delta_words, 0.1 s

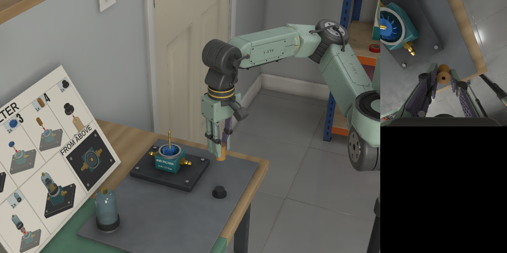R 70 797 1152, 1 100 0, 79 -1 61, 24. Base. Camera 890, 0 54 84, 100 1 0

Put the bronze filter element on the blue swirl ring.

R left 40 up 32 away 3 ccw 5 close 9 B500500500
